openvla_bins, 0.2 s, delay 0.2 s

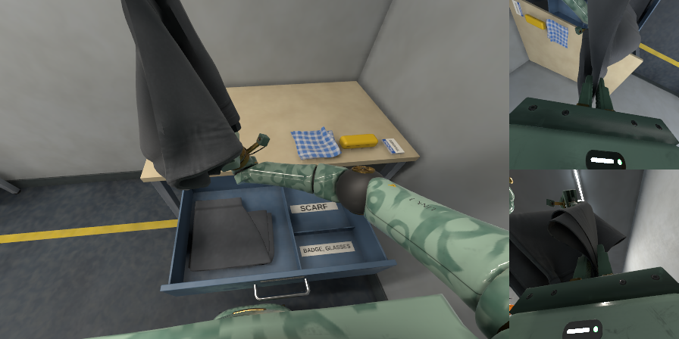R -102 -104 390, -38 -52 -77, -6 -81 58, 13. L -123 -190 191, 14 25 96, -95 29 6, 8. Base. Head -6 52. Camera 1387, 0 -62 -79

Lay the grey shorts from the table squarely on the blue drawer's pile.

128 128 128 128 128 128 30 128 128 128 128 128 128 13 128 128 128 128 128
